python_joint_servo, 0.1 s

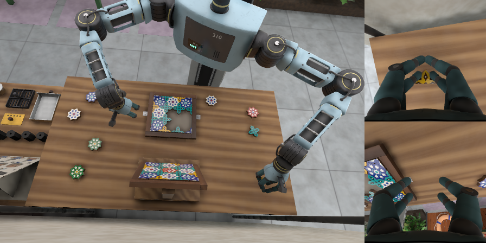R joints 84 44 -90 95 -84 98 -49, 438 -197 90, -28 -4 -96, 19 -98 -1, 53, tips 19 -35 131, 19 34 131, -19 34 131, -19 -34 131. L joints 72 93 -87 111 -110 59 -50, 456 465 66, 36 11 -92, 26 -96 -1, 0, tips 19 6 130, 19 -7 130, -19 -14 131, -19 16 131. Torso joints 679. Base. Camera 733 147 897, -41 -12 -91, -44 89 8
right.servo_j([1.461, 0.773, -1.566, 1.664, -1.466, 1.714, -0.860])
right.gripper.move(0.053)
right.move_thumb(0.019, -0.035, 0.131)
right.move_index(0.019, 0.034, 0.131)
right.move_middle(-0.019, 0.034, 0.131)
right.move_ring(-0.019, -0.034, 0.131)
left.servo_j([1.264, 1.615, -1.513, 1.944, -1.917, 1.029, -0.865])
left.gripper.move(0.000)
left.move_thumb(0.019, 0.006, 0.130)
left.move_index(0.019, -0.007, 0.130)
left.move_middle(-0.019, -0.014, 0.131)
left.move_ring(-0.019, 0.016, 0.131)
torso.move(0.679)
base.move(0.000, 0.000, 0.000)

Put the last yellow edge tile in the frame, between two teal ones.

right.servo_j([1.489, 0.963, -1.586, 1.628, -1.520, 1.653, -1.003])
right.move_thumb(0.019, -0.034, 0.131)
right.move_index(0.019, 0.035, 0.131)
right.move_middle(-0.019, 0.035, 0.131)
right.move_ring(-0.019, -0.035, 0.131)
left.servo_j([1.241, 1.646, -1.511, 2.147, -1.881, 0.986, -1.079])
left.move_thumb(0.019, 0.004, 0.130)
left.move_index(0.019, -0.004, 0.129)
left.move_middle(-0.019, -0.009, 0.129)
left.move_ring(-0.019, 0.011, 0.129)
